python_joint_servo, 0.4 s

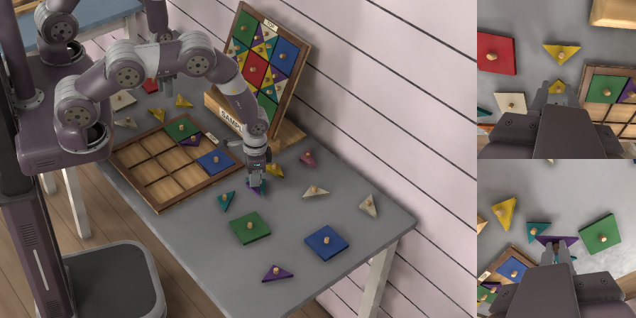R joints 9 53 21 80 -1 26 4, 501 -256 80, 1 -1 -100, -20 -98 0, 13. L joints 8 32 42 101 4 5 0, 362 227 79, 0 -1 -100, 21 -98 1, 32. Torso joints 822. Base. Camera 29 -1441 1389, 24 68 -69, 95 -33 1
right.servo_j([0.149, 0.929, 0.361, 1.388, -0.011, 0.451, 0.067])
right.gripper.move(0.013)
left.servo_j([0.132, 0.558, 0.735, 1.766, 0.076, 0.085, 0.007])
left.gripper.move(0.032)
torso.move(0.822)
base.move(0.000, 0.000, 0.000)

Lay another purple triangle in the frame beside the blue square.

right.servo_j([0.031, 0.805, 0.458, 1.566, -0.017, 0.306, -0.093])
right.gripper.move(0.000)
left.servo_j([0.455, 0.596, 0.696, 1.723, 0.025, 0.130, -0.314])
